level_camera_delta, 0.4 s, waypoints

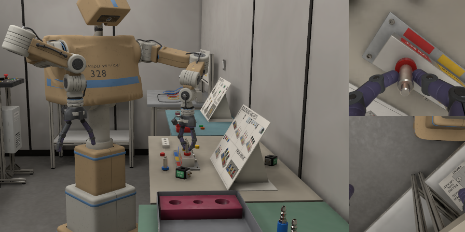R -363 409 1556, 0 100 -1, 71 0 70, 126, tips 0 -74 146, 0 74 147. L 62 489 1837, 0 100 0, -68 1 74, 15, tips 0 14 147, 0 -17 147. Base. Camera 1426, 0 19 98, 100 -1 0

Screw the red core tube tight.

R500500500i500500500 L500500499500524500485t500469480i500546468 B500500500
